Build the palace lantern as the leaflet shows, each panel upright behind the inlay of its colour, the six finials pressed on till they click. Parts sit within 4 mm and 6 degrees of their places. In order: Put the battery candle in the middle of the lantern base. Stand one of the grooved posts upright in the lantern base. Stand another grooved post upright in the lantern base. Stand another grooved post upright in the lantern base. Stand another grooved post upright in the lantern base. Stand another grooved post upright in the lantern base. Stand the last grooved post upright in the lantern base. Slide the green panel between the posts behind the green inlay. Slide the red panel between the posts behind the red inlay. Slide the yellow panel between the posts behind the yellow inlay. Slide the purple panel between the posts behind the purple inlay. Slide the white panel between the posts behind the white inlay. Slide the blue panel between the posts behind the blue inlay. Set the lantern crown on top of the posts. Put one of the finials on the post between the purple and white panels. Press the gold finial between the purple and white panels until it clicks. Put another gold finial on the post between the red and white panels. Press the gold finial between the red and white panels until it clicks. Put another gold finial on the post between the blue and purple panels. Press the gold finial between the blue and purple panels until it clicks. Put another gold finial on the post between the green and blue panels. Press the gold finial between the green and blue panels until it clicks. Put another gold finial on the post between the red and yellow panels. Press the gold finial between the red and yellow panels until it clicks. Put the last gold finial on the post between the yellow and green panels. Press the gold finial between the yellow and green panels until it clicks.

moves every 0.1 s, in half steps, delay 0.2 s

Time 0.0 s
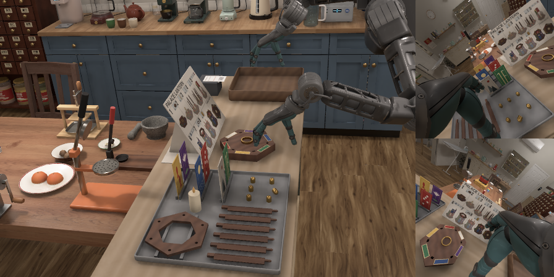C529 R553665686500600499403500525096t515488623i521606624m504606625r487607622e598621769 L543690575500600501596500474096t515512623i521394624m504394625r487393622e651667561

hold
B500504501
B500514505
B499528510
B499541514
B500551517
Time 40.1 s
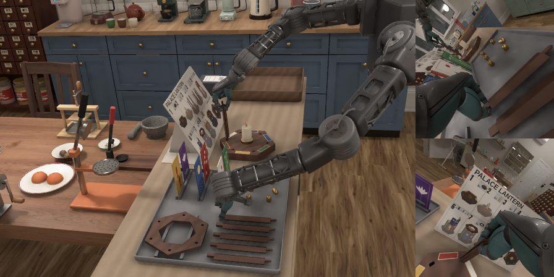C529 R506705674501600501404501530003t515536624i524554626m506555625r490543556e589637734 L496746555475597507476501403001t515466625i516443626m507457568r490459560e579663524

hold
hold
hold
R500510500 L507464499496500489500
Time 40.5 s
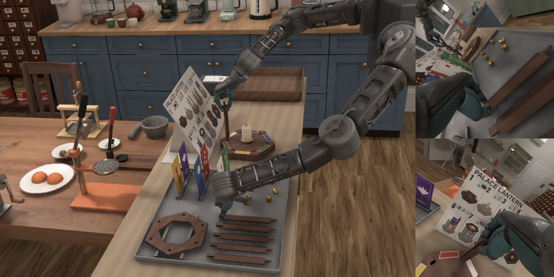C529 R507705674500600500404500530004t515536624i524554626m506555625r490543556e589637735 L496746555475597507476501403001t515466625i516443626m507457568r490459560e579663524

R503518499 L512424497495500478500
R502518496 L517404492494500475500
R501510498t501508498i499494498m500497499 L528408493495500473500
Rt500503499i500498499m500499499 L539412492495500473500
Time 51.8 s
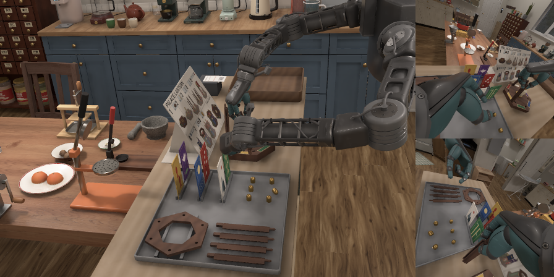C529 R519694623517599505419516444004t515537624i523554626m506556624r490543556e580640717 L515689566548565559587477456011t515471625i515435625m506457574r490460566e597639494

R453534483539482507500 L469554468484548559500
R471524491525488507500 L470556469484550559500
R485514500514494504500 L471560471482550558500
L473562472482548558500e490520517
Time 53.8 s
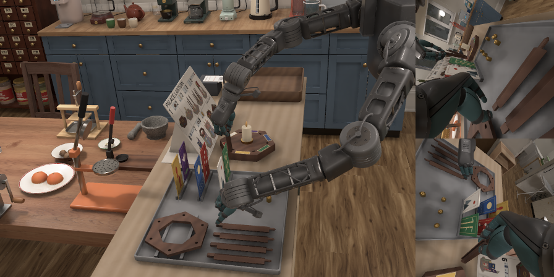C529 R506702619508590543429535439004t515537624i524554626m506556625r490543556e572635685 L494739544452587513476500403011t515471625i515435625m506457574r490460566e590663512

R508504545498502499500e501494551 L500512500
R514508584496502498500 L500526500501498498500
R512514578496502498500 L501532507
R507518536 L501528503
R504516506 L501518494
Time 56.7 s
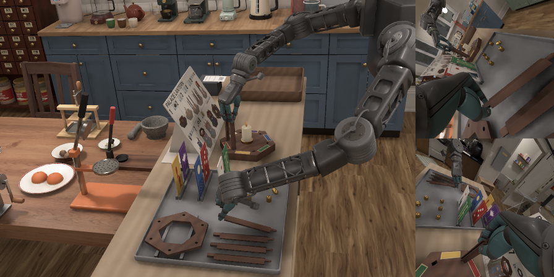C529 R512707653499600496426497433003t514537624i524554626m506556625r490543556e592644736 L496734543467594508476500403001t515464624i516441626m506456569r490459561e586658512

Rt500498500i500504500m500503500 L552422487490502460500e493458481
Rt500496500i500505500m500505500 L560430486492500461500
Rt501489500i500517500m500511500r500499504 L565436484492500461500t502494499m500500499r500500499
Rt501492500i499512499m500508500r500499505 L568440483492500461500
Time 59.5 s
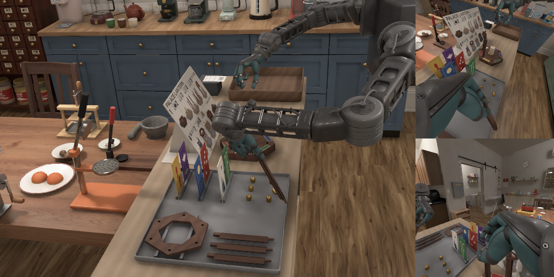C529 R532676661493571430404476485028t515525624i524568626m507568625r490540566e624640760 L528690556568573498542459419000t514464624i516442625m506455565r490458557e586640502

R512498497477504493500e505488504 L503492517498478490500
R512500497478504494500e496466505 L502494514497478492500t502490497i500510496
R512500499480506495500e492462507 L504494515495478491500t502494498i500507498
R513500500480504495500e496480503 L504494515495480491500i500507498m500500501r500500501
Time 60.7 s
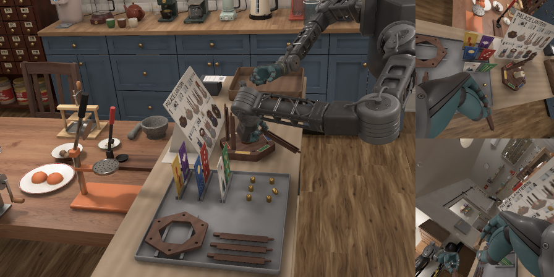C529 R545671660487501401401498513028t515525624i524568626m507568625r490540566e633637763 L534680579567545559565425485001t515465624i516442625m507455565r490458557e594635495

L519478555514432460500
L519478558518434457500
L521480558520436456500
L519482555523440456500
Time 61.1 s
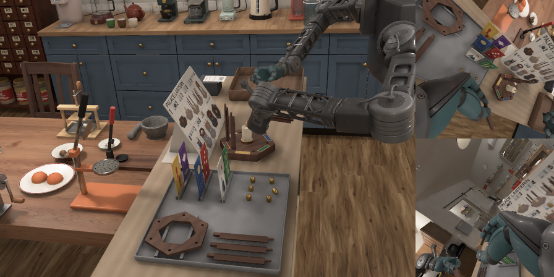C529 R546671660487499401401499513028t515525624i524568626m507568625r490540566e633638763 L537674592537525589543410507001t515465624i516442625m507455565r490458557e600633491

L516484551521448459500
L513488539516462470500
L508492526511476481500
L504496511507488490500
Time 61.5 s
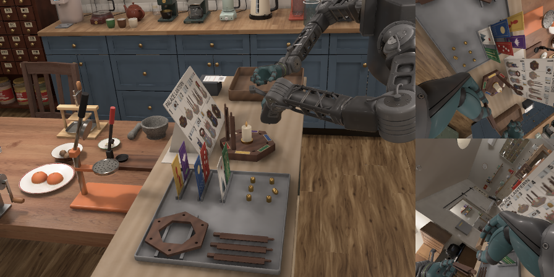C529 R546671660487499401401499513028t515525624i524568626m507568625r490540566e633638763 L539670604499504600508400504001t515465624i516442625m507455565r490458557e603632490

hold
hold
L498500499500500500500
hold
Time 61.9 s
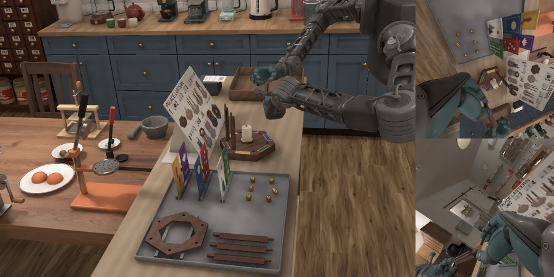C529 R546671660487499401401499513028t515525624i524568626m507568625r490540566e633638763 L540668608488500599499400499001t515465624i516442625m507455565r490458557e603632490

hold
R501500498498500499500
R508500484494504499500
R515498467487506499500
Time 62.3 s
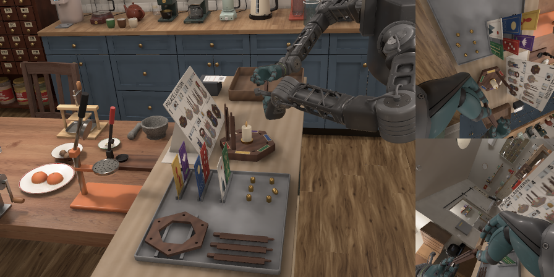C529 R546671660487499401401499513028t515525624i524568626m507568625r490540566e633638763 L540668607488500599499400499001t515465624i516442625m507455565r490458557e603632490

R510498459
R499498455496502500500
R493496459
R495498464
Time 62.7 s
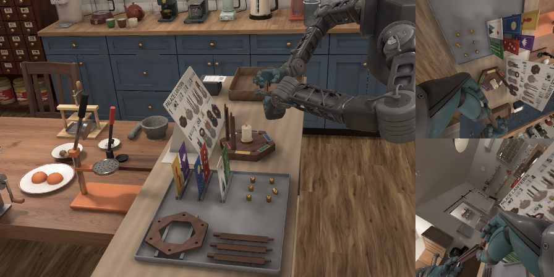C529 R548670654484493402401501516028t515525624i524568626m507568625r490540566e631642762 L540668607488500599499400499001t515465624i516442625m507455565r490458557e603632490

R497498474
R497498483t500505500i500495500m500496500
R499500493
Rt500505500i500494500m500496500
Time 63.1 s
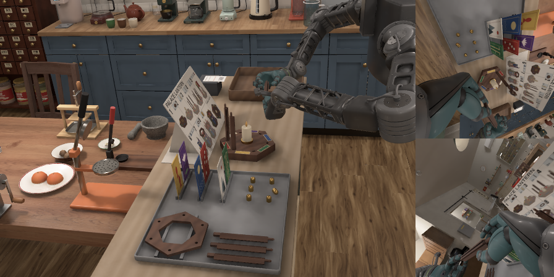C529 R546670646483493402401501517028t515525624i524568626m507568625r490540566e626646759 L540668607488500599499400499001t515465624i516442625m507455565r490458557e603632490

Rt500504500i500494500m500495500
Rt500504500i500494500
Rt500504500i500494500m500495500
Rt500504500i500494500m500495500
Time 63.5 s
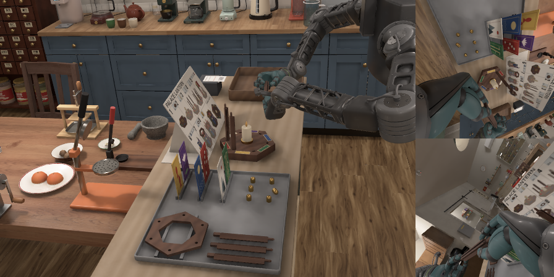C529 R546670645483493402401501517015t515532624i524560626m507562625r490540566e625647758 L540668607488500599499400499001t515465624i516442625m507455565r490458557e603632490

Rt500504500i500494500m500495500
Rt500499500i500498499m500495500
Rt500502499i499497499m500499500
Rt501509497i499495498m499498498r500500499
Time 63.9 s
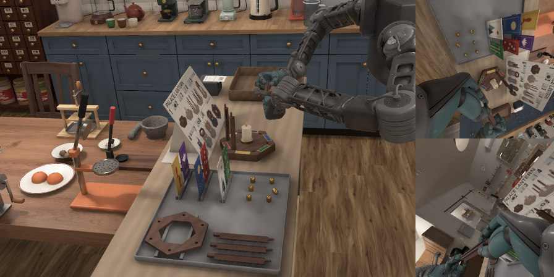C529 R546670645483493402401501517007t515534625i524555626m507557625r490540566e625647758 L540668607488500599499400499001t515465624i516442625m507455565r490458557e603632490

Rt502516495i498493498m499496497r500500497
Rt502518494i498492497m499494497
Rt502516495i498491497r500500497
Rr500500497
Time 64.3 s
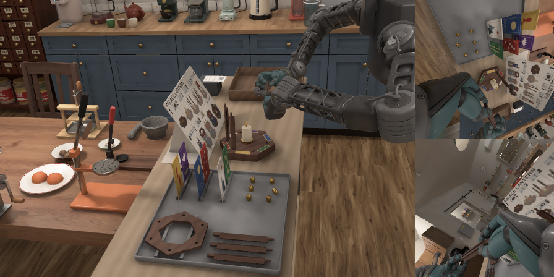C529 R546670645483493402401501517004t514536624i524554626m506556625r490540564e625647758 L540668607488500599499400499001t515465624i516442625m507455565r490458557e603632490

Rm500494497
Rt503515495i497491496r500500497
Lt501494499i500505499r500500501
Rr500501497 Lt500498500i500502500r500500501
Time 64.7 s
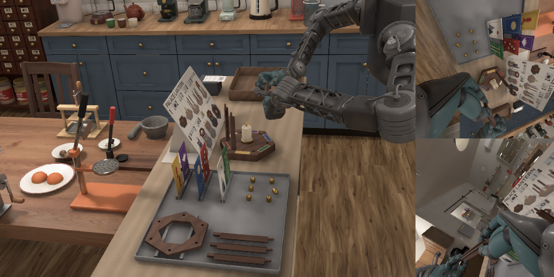C529 R546670645483493402401501517004t514536624i525554626m506556625r490540561e625647758 L540668607488500599499400499001t515465624i516442625m507455565r490458557e603632490

Lt500501500i500499500r500500499
Rt502510497i498493498m500496499 Lt500503500i500497500r500500499
Rr500501499 Lt500505499i500495499
Lt500505499i499494499m500500502r500501504
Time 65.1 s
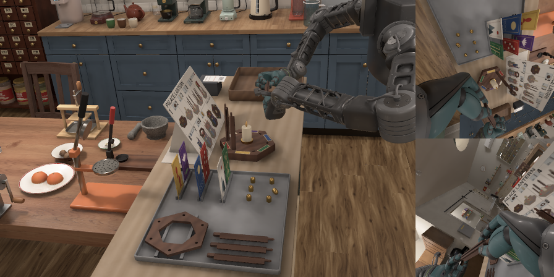C529 R546670645483493402401501517004t514536624i524554626m506556625r490541557e625647758 L540668607488500599499400499003t515466625i516441626m507455565r490458557e603632490

Rr499501499 Li499496500m500501507r500501505
Lt500502500r500501505
Lm500499504r500501505
Lm500500502r500501504
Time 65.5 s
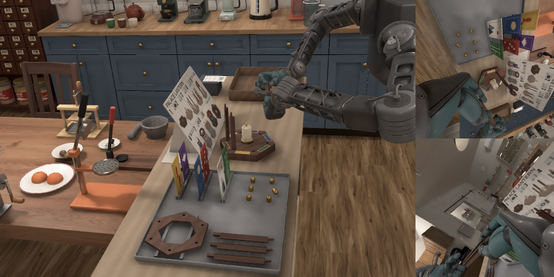C529 R546670645483493402401501517004t515536624i524554626m506556625r490542556e625647758 L540668607488499599499400499010t515471624i515435625m507456567r490459560e603632490

Lm500500502
Lm499501503r500500502
hold
L501500498
hold
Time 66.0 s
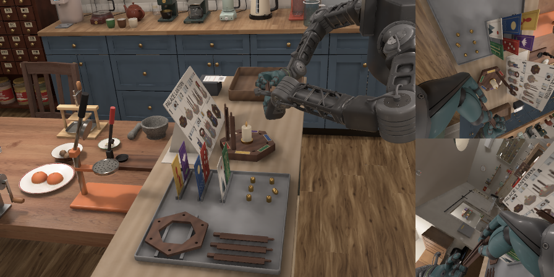C529 R546670645483493402401501517004t515536624i524554626m506556625r489543556e625647758 L540668607488499599499400499011t515472624i515435626m507456573r490460565e603632490

hold
hold
R501500512504498502500 L492500465497500496500
R503500521512494503500 L481504432493500492500
R503498517530486507500 L469522419482500483500
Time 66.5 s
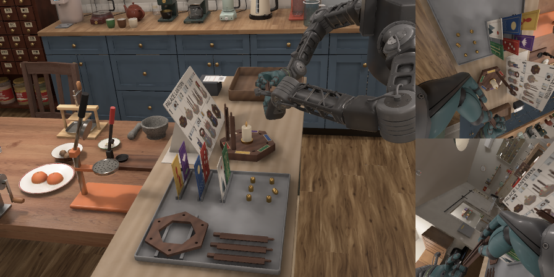C529 R546670645483493402401501517004t515536624i524554626m506556625r489543556e625647758 L540668607488499599499400499011t515472624i515435626m506457574r490460566e603632490

R502494510547480513500 L458544425471502473500
R500494504559474516500t502511497i498492497 L447560429459506465500e445520527
R502496496562470518500t502512496i498491496m499496497 L442570431453510463500e426524541
R505496489562466518500t502514495m499495497e480474500 L440570435452512466500
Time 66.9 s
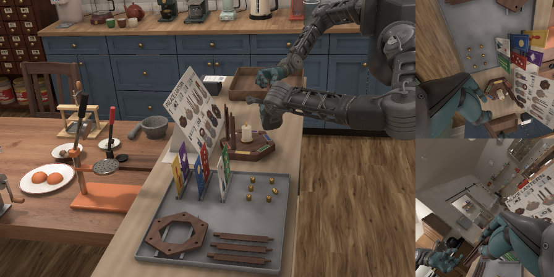C529 R548670648492513401400493507004t515536624i524554626m506556625r489543556e628641761 L534674591489514598487402512011t515472624i515435626m506457574r490460566e605630489

R508498484562466518500t503515495i498490496m500494497e475492493 L443572438453516474500
R514502475560462517500t503513495i498491496m500495498r500501500e457490484 L445576437452520480500
R511504472562460518500t502511497i498492497m500496499 L442578435451524486500
R513508467562458518500t502510497m500497499 L440580435451526497500
